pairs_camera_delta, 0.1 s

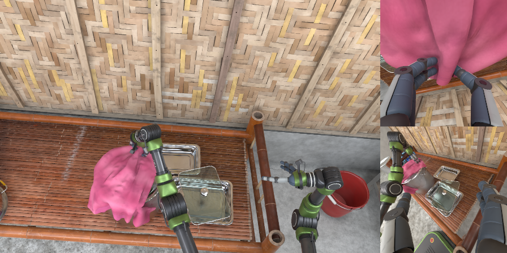R 371 198 1479, -70 -16 70, 71 -32 63, 126, tips 0 -75 146, 12 74 147, -12 74 147. L -253 127 1726, -5 56 83, -90 -38 21, 23, tips 0 20 146, 12 -20 146, -12 -20 147. Camera 1783, 7 -59 -80

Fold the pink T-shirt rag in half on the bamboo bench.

R: position x=+0 y=+0 z=+0 rotation rx=+0.1 ry=+0.0 rz=+0.0 | L: position x=+0 y=+0 z=+0 rotation rx=+1.0 ry=-1.4 rz=+1.1 grip=-1 thumb thumb_x=+0 thumb_y=+0 thumb_z=+0 index index_x=+0 index_y=+0 index_z=+0 middle middle_x=+0 middle_y=+0 middle_z=+0
